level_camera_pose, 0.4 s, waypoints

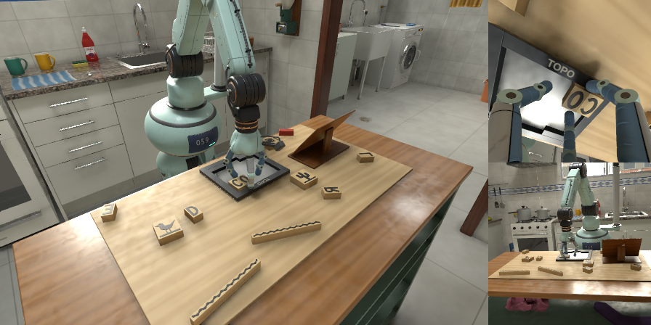R 2 454 655, 0 100 0, -78 0 -63, 61, tips 0 -39 147, 33 18 146, -34 19 147. Base. Camera 496, -1 53 85, 100 2 0
R500614414500600500422500437061t500500500i500500500m500500500 B500500500

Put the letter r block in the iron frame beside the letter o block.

R504606412500600500437500423094t500484500i514509501m486509501
